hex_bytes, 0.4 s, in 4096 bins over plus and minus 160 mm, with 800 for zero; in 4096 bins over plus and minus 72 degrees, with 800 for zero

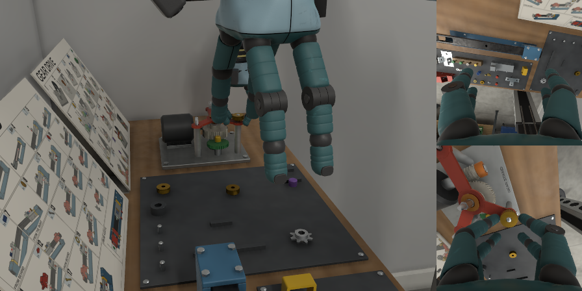R 39 327 938, 0 100 0, 99 0 -16, 29, tips 18 -23 131, 19 23 131, -19 23 131, -19 -23 131. L 36 130 338, 0 100 0, -31 0 95, 112, tips 19 66 131, 19 -66 131, -19 -66 131, -19 66 131. Base. Camera 1286, -1 39 92, 100 2 0

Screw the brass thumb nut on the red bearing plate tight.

81D8867F67FC800488BC8800800800800800800800800800800800800800800800800800800000800800800800800800800800800800800800800800800
